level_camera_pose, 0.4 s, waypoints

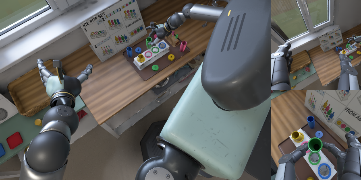R 40 958 738, -63 77 5, 4 -3 100, 31, tips 0 -27 145, 23 83 142, 0 22 146, -23 89 140. L -254 495 280, -27 45 85, 95 28 15, 126, tips 0 76 145, 23 -74 147, 0 -74 147, -23 -74 147. Base. Camera 1902, -5 93 37, 100 6 0
R510740435437577505504497600031t500500500i500500500m500500500r500500500 L436624320473545585595528515126t500500500i500500500m500500500r500500500 B500500500

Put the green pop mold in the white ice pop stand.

R511740434437577504503497600016t500514496i500494503m500481494r500498501
